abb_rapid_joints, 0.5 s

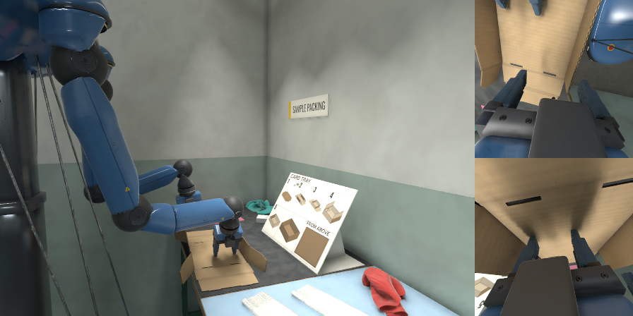R joints -16 10 79 29 -78 109, 491 9 20, 6 50 -86, -99 11 0, 60. L joints -15 -7 117 -1 -100 -81, 406 131 95, 17 -2 -99, -98 11 -17, 94. Torso joints 742. Base. Camera 155 -943 462, 38 92 -10, 93 -38 -1
T_ROB_R: MoveAbsJ [-15.7,9.9,78.9,28.7,-78.0,108.6], vmax, fine, tool0;
T_ROB_R: g_MoveTo 59.7;
T_ROB_L: MoveAbsJ [-15.4,-7.5,117.2,-1.4,-100.3,-81.5], vmax, fine, tool0;
T_ROB_L: g_MoveTo 93.9;
Set_torso [742.4];
Set_base [0.0,0.0,0.0];

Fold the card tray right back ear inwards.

T_ROB_R: MoveAbsJ [-15.8,10.1,77.3,28.5,-76.9,108.0], vmax, fine, tool0;
T_ROB_R: g_MoveTo 60.3;
T_ROB_L: MoveAbsJ [-2.8,-19.9,126.6,0.6,-97.4,-93.6], vmax, fine, tool0;
T_ROB_L: g_MoveTo 79.8;
Set_base [-0.1,0.0,0.0];
